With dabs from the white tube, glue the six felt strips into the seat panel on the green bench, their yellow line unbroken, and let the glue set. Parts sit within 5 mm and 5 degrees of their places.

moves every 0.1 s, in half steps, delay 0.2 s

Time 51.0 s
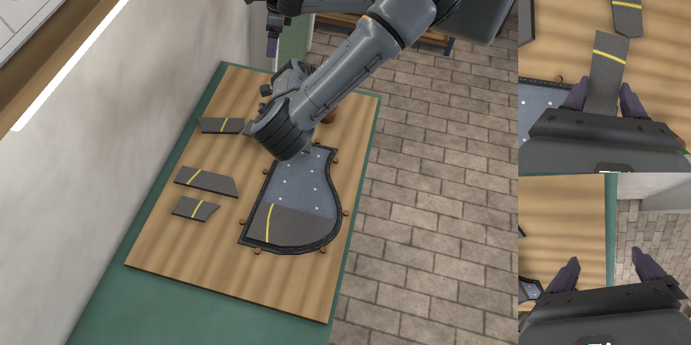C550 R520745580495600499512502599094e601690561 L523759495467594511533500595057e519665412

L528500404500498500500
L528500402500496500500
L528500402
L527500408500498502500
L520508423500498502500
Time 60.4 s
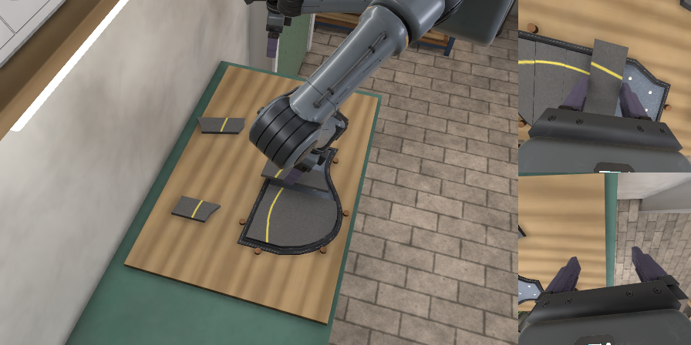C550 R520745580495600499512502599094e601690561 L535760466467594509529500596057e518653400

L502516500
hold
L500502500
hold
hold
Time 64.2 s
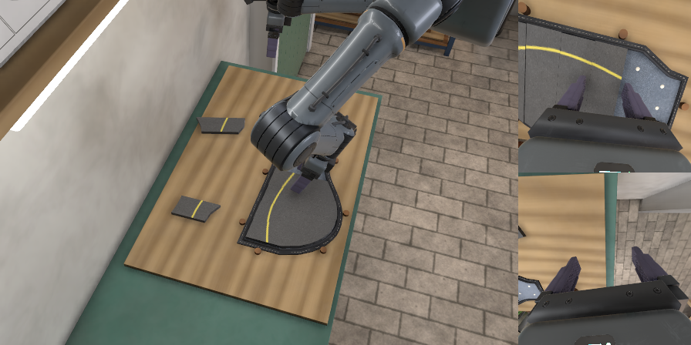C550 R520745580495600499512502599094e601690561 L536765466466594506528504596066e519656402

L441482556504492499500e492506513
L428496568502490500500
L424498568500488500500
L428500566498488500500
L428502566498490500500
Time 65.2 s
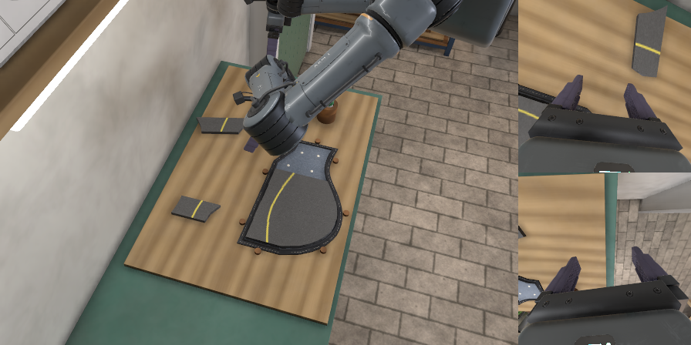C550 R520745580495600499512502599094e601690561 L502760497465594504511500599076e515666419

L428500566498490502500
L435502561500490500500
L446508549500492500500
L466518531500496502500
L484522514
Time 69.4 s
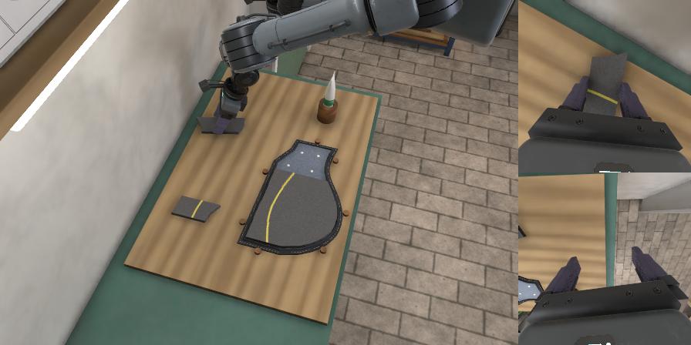C550 R520745580495600499512502599094e601690561 L479770519464593500499499600057e502652464

L503456494500492500500
L513448488500480500500
L529464478498460500500
L543486470498442498500
L550500465498434498500e514526516
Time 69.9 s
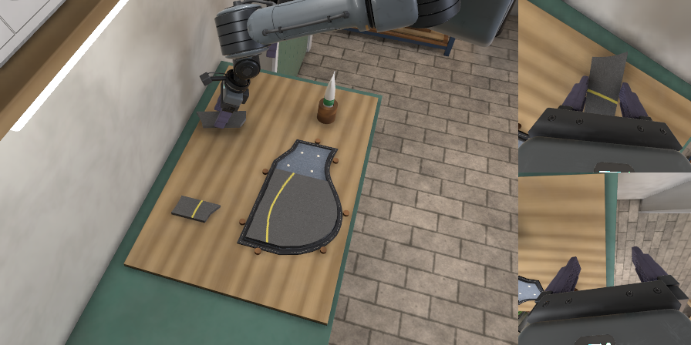C550 R520745580495600499512502599094e601690561 L482760517464593497488499599057e499648461

L552502463498434500500e512520519
L552500463498432500500e512520515
L554500463498432500500e508510517
L554502465500432500500e503494522
L554502467500432500500e497482521
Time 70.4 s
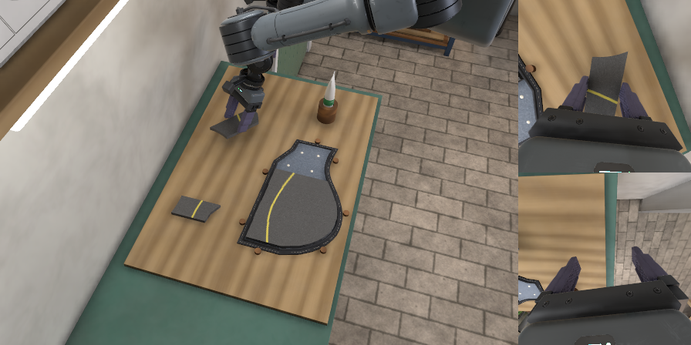C550 R520745580495600499513502599094e601690561 L494759508472593478437500578057e502653464

L554500465498432498500e494480515
L554500467498432498500e493480507
L554500469500432500500e492482497
L556500469500432500500e490484485
L554498467500432498500e490494471
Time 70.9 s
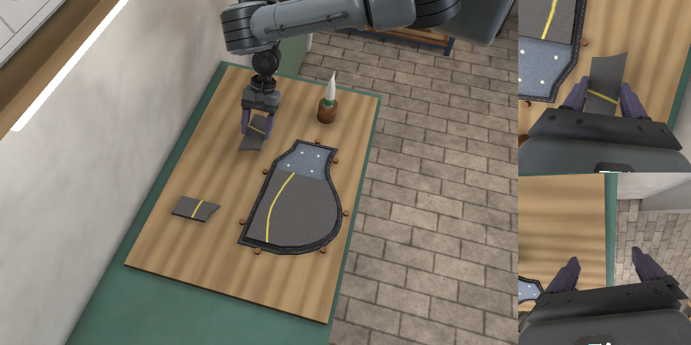C550 R520745580495600499513502599094e601690561 L510759497493593464401500517057e501648468

L554498469500432498500e492504453
L555500471500434498500e496512440
L555500471500434500500e500514434
L553500471500432500500e501514427
L553500473500432500500e504512423
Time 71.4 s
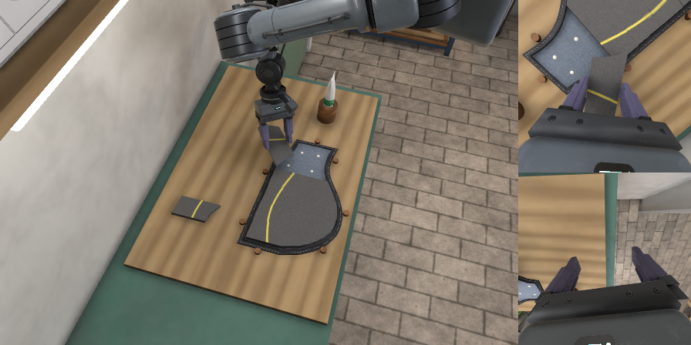C550 R520745580495600499513502599094e601690561 L524759489515593467409500460057e499648458

L553500473500434500500e513518414
L549502476502436500500
L542508479502444500500
L532514484500456500500
L519520492500474498500
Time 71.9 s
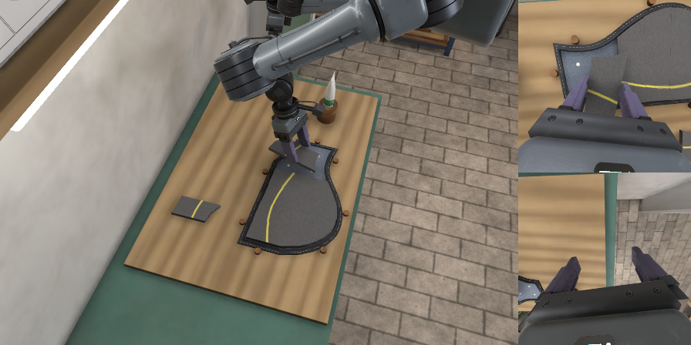C550 R520745580495600499512502599094e601690561 L540759481532593484456500410057e502653432

L508524497
L500518500500498500500
hold
L500502500
hold
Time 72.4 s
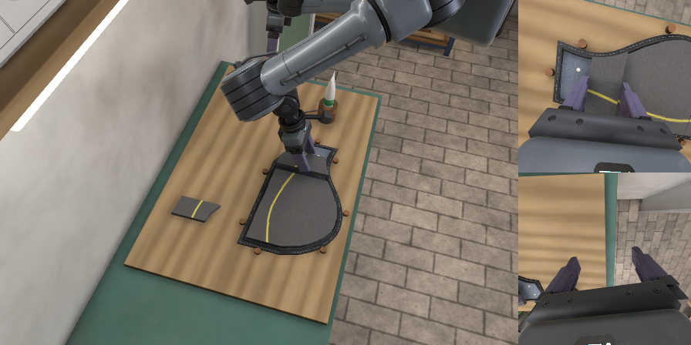C550 R520745580495600499513502599094e601690561 L543764479535593489472500404057e505656429

hold
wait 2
L498506500
L498512498
L500512498
L499508496
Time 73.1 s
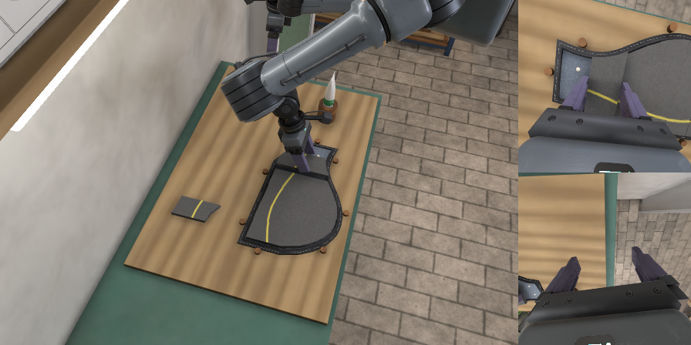C550 R520745580495600499512502599094e601690561 L543765479535593489472500404057e505657430

L499506496
L499504496
L500504498492500503500
L500506500486500504500
L501504504490500503500
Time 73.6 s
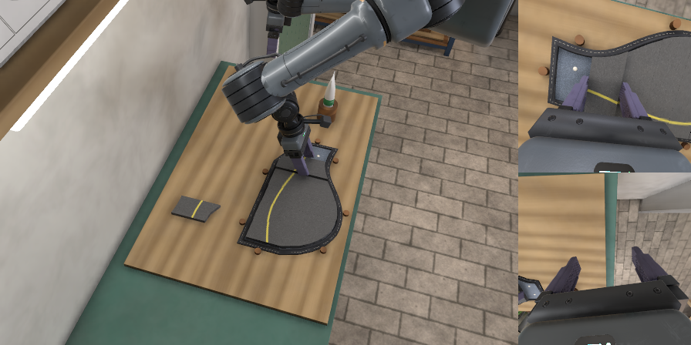C550 R520745580495600499512502599094e601690561 L543767478535593488472499404057e505658431

hold
hold
L500500498
L500500498500500500514
L500500498500500500509
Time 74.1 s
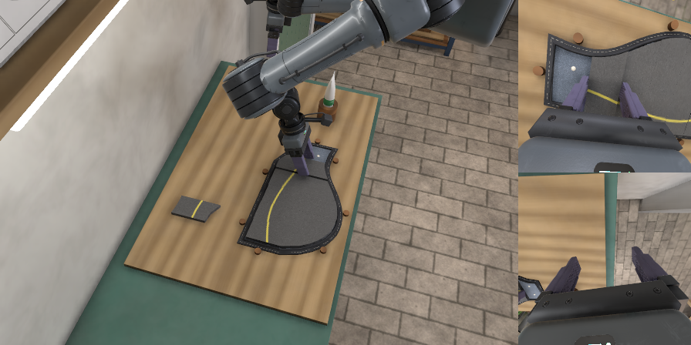C550 R520745580495600499512502599094e601690561 L543768479533593483472493404057e505659434

hold
hold
hold
hold
L500498500
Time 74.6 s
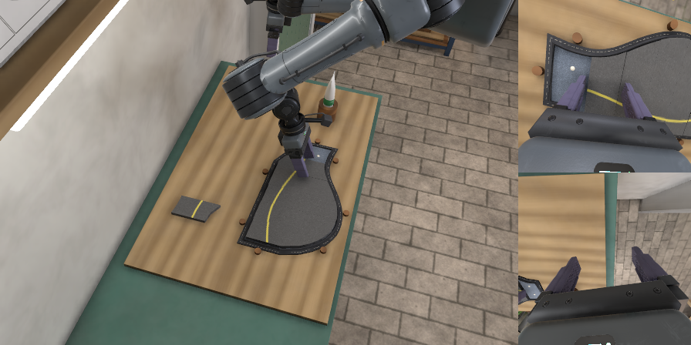C550 R520745580495600499512502599094e601690561 L543768478533593483472493404066e505659434

L500488502502500500500
L498476502506502497510
L489464495508512497500
L480460488510524497500
L465474480508542497500e484468500
L452492472502558498500e481474523
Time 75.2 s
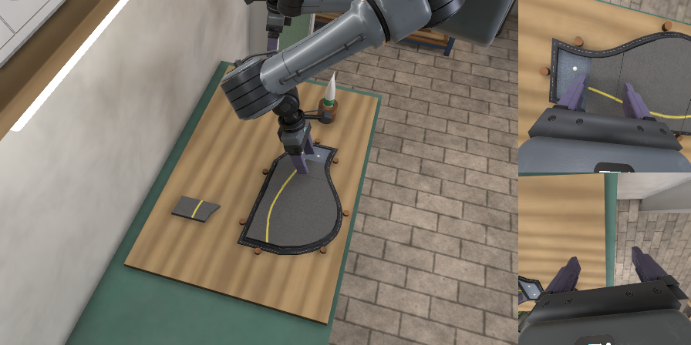C550 R520745580495600499512502599094e601690561 L542762478533593485465498406076e503654429

L444498471500564500500e484482530
L442500469500566500500e487484526
L441500467500566500500e489482522
L441500467500568500500e488480518
L442500469500568500500
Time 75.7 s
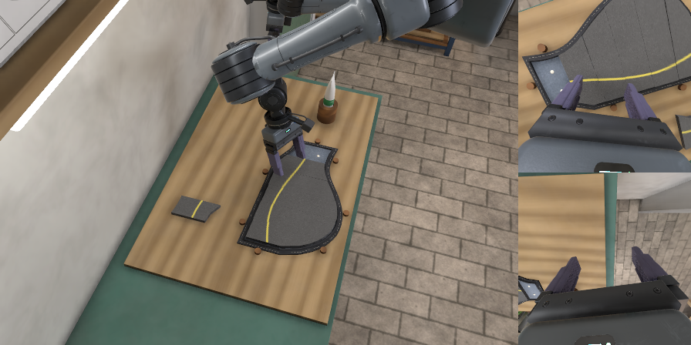C550 R520745580495600499513502599094e601690561 L527760470522593472420501440076e499648435

L440500469500566502500
L440500471500566502500
L440500471500568500500
L440500473500568500500
L442498473500566502500e500484470
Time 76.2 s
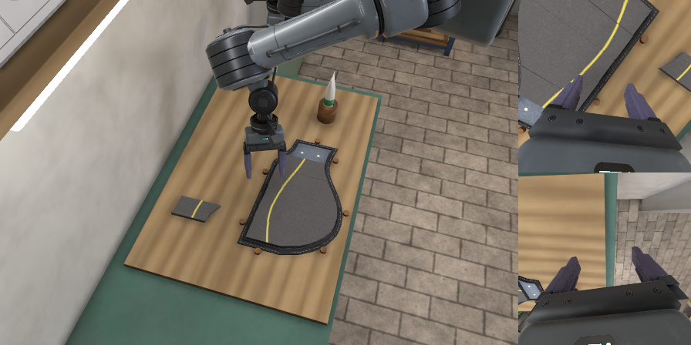C550 R520745580495600499512502599094e601690561 L511760462500594465400501500076e497643436

L442498473500566500500e505486457
L442500475500568500500e511490444
L440500475502568500500e516488435
L442500475502568500500e519484431
L443500477500568502500e521482431
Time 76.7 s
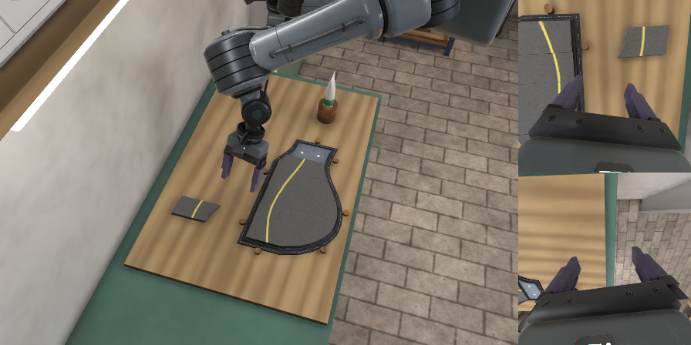C550 R520745580495600499512502599094e601690561 L494760455479594472421501561076e499639423

L445500479500568502500e527482428
L445500479502568500500e531482429
L443498477502566500500e532482435
L443498477502566500500e529484446
L449500480502566500500e523488461
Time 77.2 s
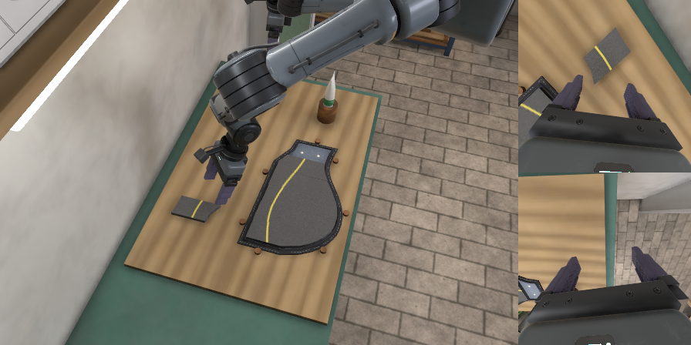C550 R520745580495600499513502599094e601690561 L480760449467594488467501595076e504635408

L456506484502558500500e519494471
L464512486502546500500e512508486
L481520492502526500500e504510499
L494524499502510500500
L500518502
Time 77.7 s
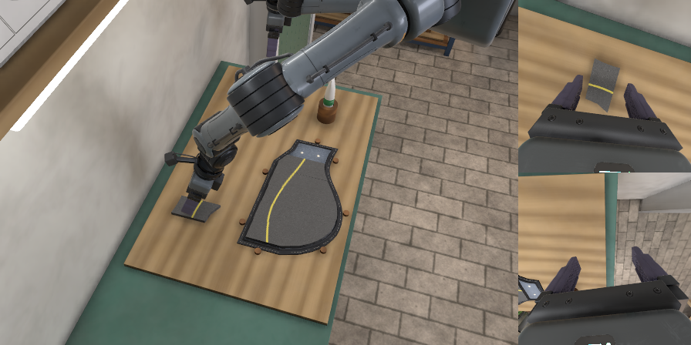C550 R520745580495600499513502599094e601690561 L466761443466594508525500597076e510634399

hold
hold
L500500500
hold
hold
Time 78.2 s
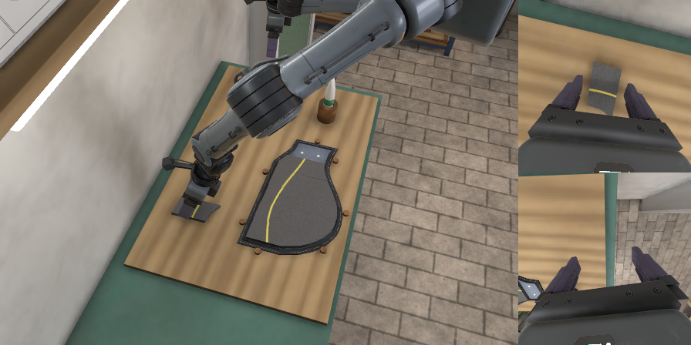C550 R520745580495600499512502599094e601690560 L466764443467594509527500596076e509635400

hold
hold
hold
L502500502
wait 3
L500512500
L502522502498500500500
L502524504
L500522500
